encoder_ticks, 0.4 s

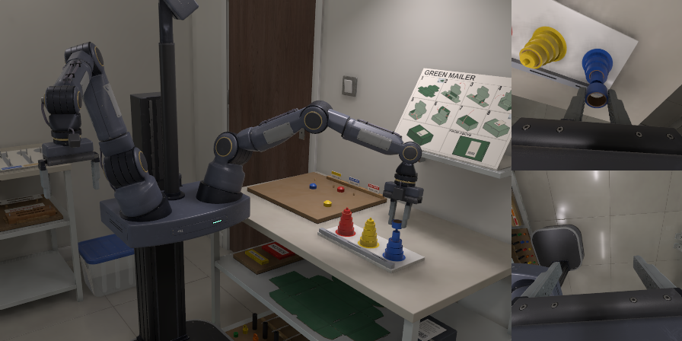R joints 33 -10 2 102 -17 78 -28, 282 -429 326, 0 0 -100, 0 -100 0, 110. L joints 19 57 -26 41 16 78 71, 594 468 130, 5 -19 -98, 96 28 0, 32. Torso joints 539. Base. Camera 1526 -768 754, -77 56 -30, 59 81 1
2420,1933,2076,3209,1853,2938,1728,110,2260,2691,1751,2518,2232,2932,2854,32,539,0,0,2048

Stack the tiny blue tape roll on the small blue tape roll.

2420,1934,2077,3209,1853,2938,1729,110,2262,2696,1752,2525,2233,2919,2850,22,539,0,0,2048
